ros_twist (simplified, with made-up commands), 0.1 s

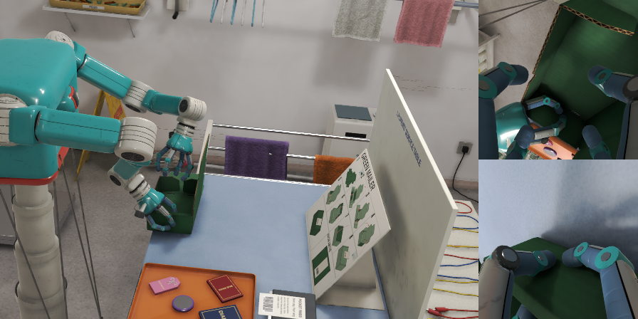R 443 -136 32, 67 -13 -73, -38 79 -49, 10, tips 0 -13 120, 14 0 120, 0 11 119, -11 0 121. L 434 21 117, -27 -39 -88, 36 81 -46, 73, tips 0 43 123, 43 0 124, 0 -43 123, -44 0 124. Base. Camera 481 -1591 1087, 9 87 -49, 99 -5 9

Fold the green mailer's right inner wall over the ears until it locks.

right_twist: {linear: {x: 0.000, y: 0.000, z: 0.000}, angular: {x: 0.00, y: 0.00, z: 0.00}}
right_gripper: {position: 0.000}
right_thumb: {thumb_x: 0.000, thumb_y: 0.000, thumb_z: 0.000}
right_index: {index_x: 0.000, index_y: 0.000, index_z: 0.000}
right_middle: {middle_x: 0.000, middle_y: 0.000, middle_z: 0.000}
right_ring: {ring_x: 0.000, ring_y: 0.000, ring_z: 0.000}
left_twist: {linear: {x: 0.009, y: -0.019, z: -0.037}, angular: {x: 0.60, y: -0.59, z: -0.71}}
left_gripper: {position: 0.074}
left_thumb: {thumb_x: 0.000, thumb_y: 0.000, thumb_z: 0.000}
left_index: {index_x: 0.000, index_y: 0.000, index_z: 0.000}
left_middle: {middle_x: 0.000, middle_y: 0.000, middle_z: 0.000}
left_ring: {ring_x: 0.000, ring_y: 0.000, ring_z: 0.000}
cmd_vel: {linear: {x: 0.000, y: 0.000}, angular: {z: 0.00}}
